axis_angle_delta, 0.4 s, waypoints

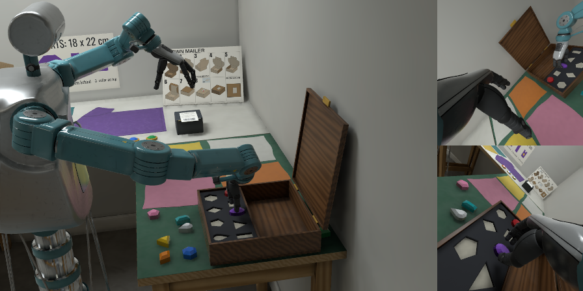R 571 -186 96, 0 0 -100, 7 100 0, 32, tips 15 23 125, 21 70 125, 4 70 125. L 460 119 395, 0 0 -100, -97 24 0, 96, tips 15 12 123, 21 -106 124, 4 -106 125. Base. Camera 233 -1500 899, 20 89 -41, 97 -24 -5

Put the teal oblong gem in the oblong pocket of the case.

right position: -12.8 7.6 0.5; rotation: 0.00 -0.04 1.00 9.3; gripper: 2.6; thumb: 0.0 0.2 0.0; index: 0.0 -0.2 0.0; middle: 0.0 -0.2 0.0
left position: 0.0 0.0 0.0
base: 0.0 0.0 0.0
